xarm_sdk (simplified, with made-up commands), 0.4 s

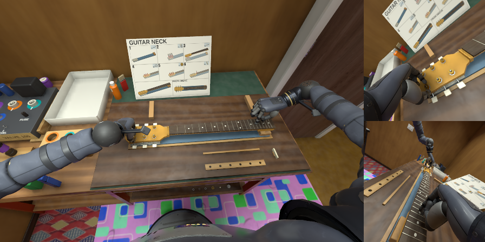R 468 -396 931, -7 34 -94, 9 94 33, 0, tips 21 44 80, 18 41 122, 6 43 75, -10 40 66, -22 39 60. L 482 138 923, 0 0 -100, -100 7 0, 9, tips 15 -30 124, 15 -64 126, 6 -43 74, -10 -40 66, -21 -39 60. Base. Head -9 54. Camera 121 -11 1492, 58 -9 -81, -16 -99 0
right.set_servo_cartesian([468.0, -396.1, 931.4, 160.7, -5.3, 176.5])
right.set_gripper_position(0)
right.move_thumb(21.0, 44.1, 80.2)
right.move_index(18.4, 41.0, 121.9)
right.move_middle(5.8, 43.2, 74.5)
right.move_ring(-10.0, 40.2, 66.0)
right.move_little(-22.0, 38.8, 60.1)
left.set_servo_cartesian([481.6, 137.6, 923.3, 180.0, -0.2, -93.8])
left.set_gripper_position(79)
left.move_thumb(15.2, -29.8, 124.1)
left.move_index(15.0, -64.2, 125.5)
left.move_middle(5.9, -43.3, 74.0)
left.move_ring(-9.6, -40.1, 65.6)
left.move_little(-21.4, -38.9, 59.7)
base.move(0.0, 0.0, 0.0)
head.move(-9.0, 54.0)

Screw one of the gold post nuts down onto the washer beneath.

right.set_servo_cartesian([468.6, -396.4, 927.2, 160.7, -5.4, 176.5])
right.set_gripper_position(2)
right.move_thumb(21.0, 44.3, 80.3)
right.move_index(15.0, 45.5, 122.7)
right.move_middle(5.8, 43.1, 74.6)
right.move_ring(-10.0, 40.2, 65.9)
right.move_little(-22.5, 38.3, 60.5)
left.set_servo_cartesian([481.9, 137.6, 923.0, 179.9, 0.2, -62.2])
left.set_gripper_position(15)
left.move_thumb(15.2, -33.8, 124.1)
left.move_index(16.1, -58.1, 125.1)
left.move_middle(5.8, -43.3, 74.1)
left.move_ring(-9.6, -40.0, 65.6)
left.move_little(-20.7, -38.8, 59.4)
